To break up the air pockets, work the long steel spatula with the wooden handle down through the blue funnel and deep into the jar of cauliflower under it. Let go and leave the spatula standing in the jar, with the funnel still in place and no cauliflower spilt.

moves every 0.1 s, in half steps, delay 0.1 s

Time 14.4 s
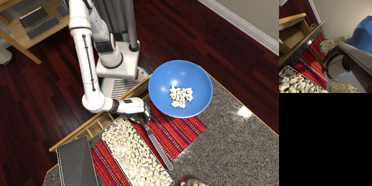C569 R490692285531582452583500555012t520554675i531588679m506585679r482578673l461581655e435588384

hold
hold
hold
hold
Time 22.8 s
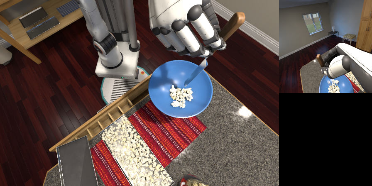C569 R538565308571569484479499402012t520554676i529588680m506584679r482578673l461581655e431586404

hold
R496506500498500500500
R494516500t504535485m501487493
R492526501498498498500
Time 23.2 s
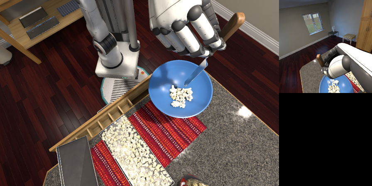C569 R538566307571569484479498402012t520554676i529588680m506584679r482578673l461581655e430586405

R490534501
R490540501498498498500
R492542501
R490544501
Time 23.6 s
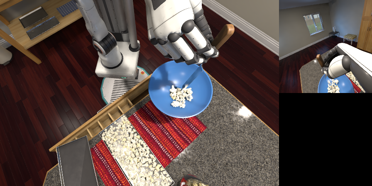C569 R537574308572568484481497402012t520554676i529588680m506585678r482578673l461581655e425586410

R490544503
R490544503
R492544503
R492544501
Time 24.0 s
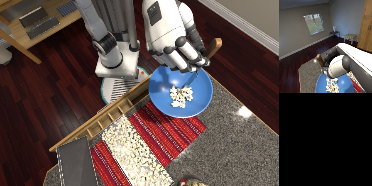C569 R536582308572567484481497402012t520554676i529588680m506585678r482578673l461581655e421587413

R492544503
R492544503
R492542503
R492544501
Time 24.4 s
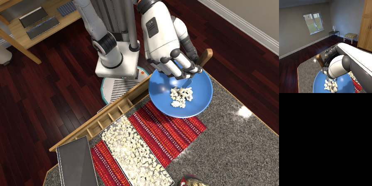C569 R535592308572567484481496402012t520554676i529588680m506585678r482578673l461581655e418588416

R492542501
R492544503
R492546503
R492544503
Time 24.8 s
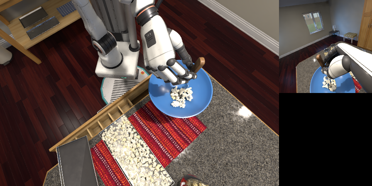C569 R534603308572567484481496402012t519554676i529588680m506585678r482578673l461581655e415589419

R492544501
R492544501
R492546501
R492544503
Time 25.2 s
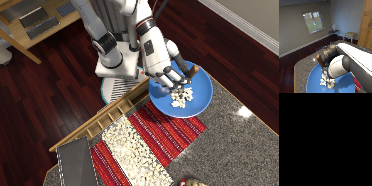C569 R533613309572567484481497402012t519554676i529588680m506585678r482578673l461581655e413590421

R492544503
R492544501t503528489i500478493m500488495
R494542500t503524491i500481494m500489495
R494536500t503526490i500480493
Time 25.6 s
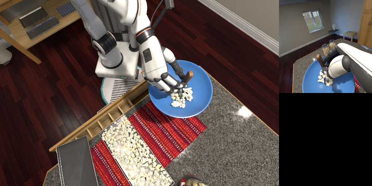C569 R532623309572567484481497402012t519554676i530588680m505585678r482578673l461581655e412591422

R494530500t503529488i499478492m501488494
R496522500m501488495
R496514500t502525490i498480493m501489495
hold
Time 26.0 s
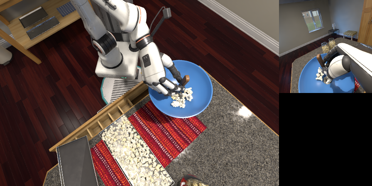C569 R531628309572567484481497402012t520554676i531588680m505585678r482578673l461581655e412591422

Rt503529488i498478492m501488494
Rt503526490i498480493m501489495
Rt503529488i498478492m501488494
Rt504533486i498476491m501486494
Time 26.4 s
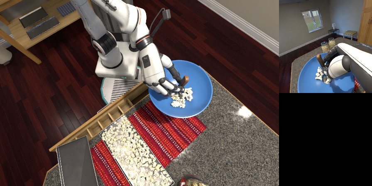C569 R531629309572567484481497402012t520554676i531589680m506585678r482578673l461581655e412591423

Rt504532487i498476492m501487494
R498500498t504532486
Rt504534485i497475491m500486493
hold
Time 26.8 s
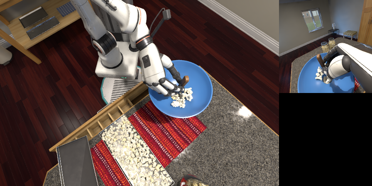C569 R531629309572568484481497402011t520554676i531589680m506585678r482578673l461581655e412591422

R498500500t503527489i498477492m500487494
Rt503523491i499480493m501489495
hold
hold
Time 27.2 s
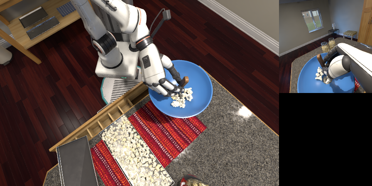C569 R531629309572568484481497402012t519554676i530589680m505585678r482578673l461581655e412591422

hold
hold
hold
R498500500498500500500
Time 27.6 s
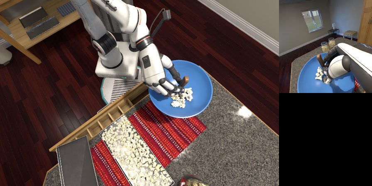C569 R531629309572568484481497402012t520554676i530589680m505585678r482578673l461581655e412591422

hold
hold
Rt504526490i499479493m501489495
Rt504529488i499477492m501488494
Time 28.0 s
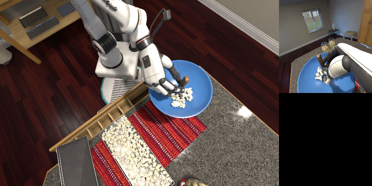C569 R531630309572568484481496402012t520554676i530589680m505585678r482578673l461581655e412591422

Rt504533486i498475491m501487494
Rt505534485m501486494
hold
Rt504531487i498476492m500487494
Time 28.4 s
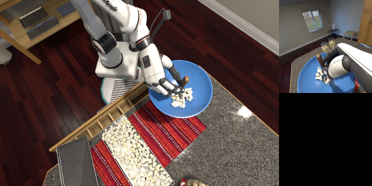C569 R531630309572568484481496402011t520554675i531589680m506585678r482578673l461581655e412591422

Rt503523491i499480493m500489495
R498498500
hold
hold
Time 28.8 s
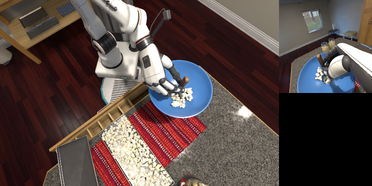C569 R531629309572567484481496402012t520554675i531588680m505585678r482578673l461581655e412591422

Rt504528490i498479493m501489495
Rt505531487i498477492m501488494
Rt505535485i498475491m501487494
hold
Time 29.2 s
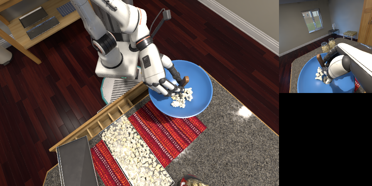C569 R531629309572568484481496402012t520554676i531588680m506585678r482578673l461581655e412591422

Rt505534485m500486493
hold
hold
Rt504527489i497478492m501488494
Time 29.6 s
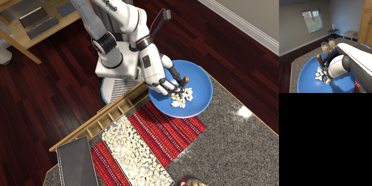C569 R531629309572567484481496402011t520554675i532588680m505585678r482578673l461581655e412591422

Rt503523492i497480494m501489495
Rt502518494i498485495m501492496
Rt501506498i500495499m500497499
Rt500500499i501500500m500501500r500501500
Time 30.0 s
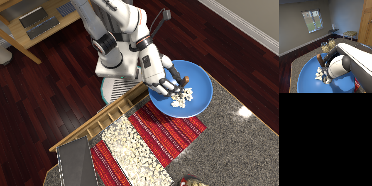C569 R531629309572568484481496402012t520553676i530589680m505584678r482578673l461581655e412591422

Rt500499500i501501500m500502500r500502500l500502500
Rt500499500i501502500m500503500r500503500l500503500
Rt500498500i500502499m500503500r500503500l500503500
Rt501494500i500504499m500505500r500507500l500507500
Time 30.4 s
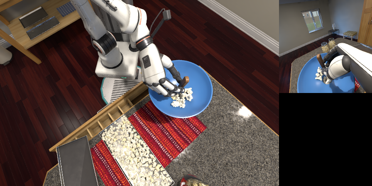C569 R531629309572568484481496402016t520551676i532591680m505586678r482580673l461582655e412591422

Rt501489501i499505499m500507500r500511500l499513500
Ri499502499m500505500r500512500l500511500
Ri499499499l500507500
Rr500503500
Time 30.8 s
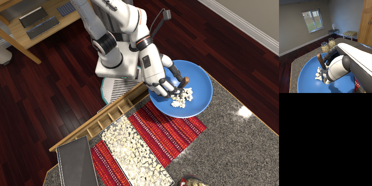C569 R531629309572568483481496402032t521542676i531596679m505593678r482591673l460595655e412591422

hold
R496498500t501497500i499501500m500502500r500502500l500502500
R486488503t501492500i499507500m500507500r500507500l500508500
R474476506t500487500i500512500m500512500r500513500l500513500
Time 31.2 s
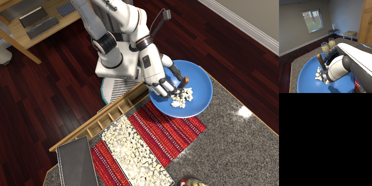C569 R531629309572568483481496402033t521540677i530594678m505594678r482594673l461597655e412591423

R459462509t500488500i500512500m500512500r500512500l500512500
R447452512
R437444515
R433438515
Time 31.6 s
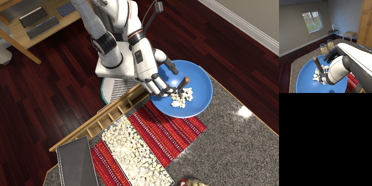C569 R523622310572567483481496402060t521526677i530608678m505608678r482608673l461611655e408593428

R437440515
R441444514
R455458509
R468470506
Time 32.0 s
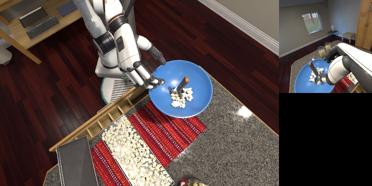C569 R508608314572567483481496402062t521525677i530608678m505608678r482609673l461611655e407598440

R484486501
R494494500
hold
hold
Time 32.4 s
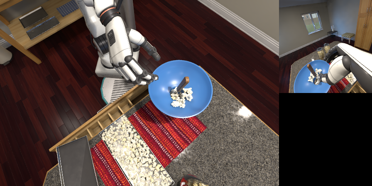C569 R506606315572568483481496402062t521525677i530608678m505608678r482609673l461611655e408598441

hold
hold
hold
hold
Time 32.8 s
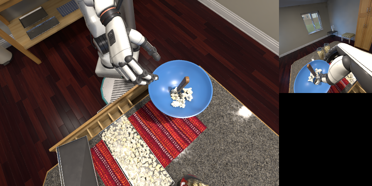C569 R506606315572568483481496402062t521525677i530608678m505608678r482609673l461611655e408598441

hold
hold
hold
hold
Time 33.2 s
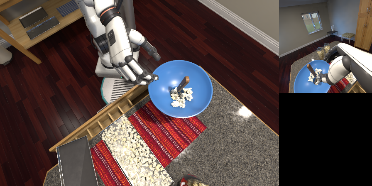C569 R506606315572568483481496402062t521525677i530608678m505608678r482609673l461611655e408598441

hold
hold
hold
hold
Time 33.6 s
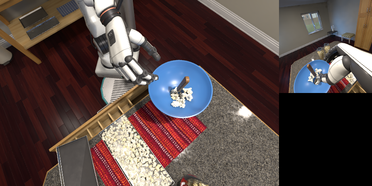C569 R506606315572568483481496402062t521525677i530608678m505608678r482609673l461611655e408598441

hold
hold
hold
hold
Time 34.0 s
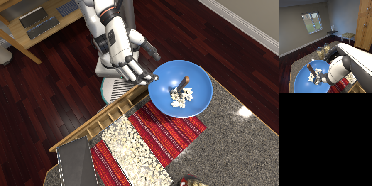C569 R506606315572568483481496402062t521525677i530608678m505608678r482609673l461611655e408598441

done
